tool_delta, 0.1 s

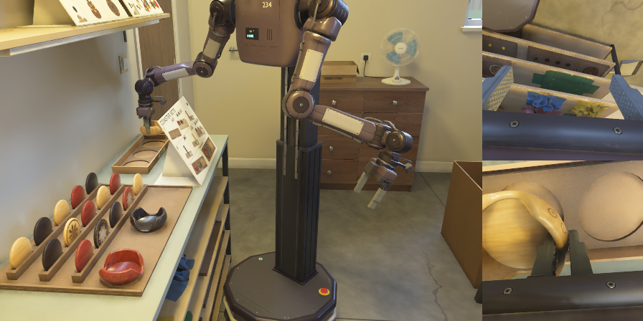R -455 595 1912, 0 100 0, -9 0 -100, 13. L 395 625 1231, -45 89 -5, 12 0 -99, 110. Base. Camera 696, -1 37 93, 100 2 0

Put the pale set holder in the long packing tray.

R500499506500500500487 L500500500500500500500 B500500500
